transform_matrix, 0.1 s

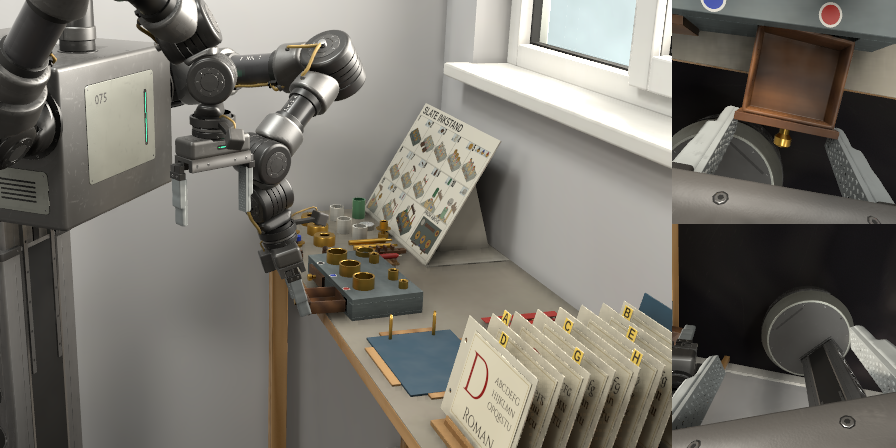R 380 -136 252, 0 0 -100, -45 -89 0, 110. L 432 99 22, 24 16 -96, 55 -83 0, 77. Base. Camera 1060 -1452 701, -32 90 -30, 94 35 3
right matrix: 0.891 -0.454 -0.002 0.380 -0.454 -0.891 0.004 -0.136 -0.003 -0.002 -1.000 0.252; gripper: 0.110
left matrix: 0.795 0.555 0.244 0.432 0.530 -0.832 0.164 0.099 0.294 -0.002 -0.956 0.022; gripper: 0.077
base: 0.000 0.000 0.000

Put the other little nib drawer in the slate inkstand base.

right matrix: 0.891 -0.454 -0.002 0.380 -0.454 -0.891 0.003 -0.136 -0.003 -0.002 -1.000 0.251
left matrix: 0.770 0.591 0.243 0.437 0.563 -0.807 0.180 0.100 0.302 -0.002 -0.953 0.023; gripper: 0.067
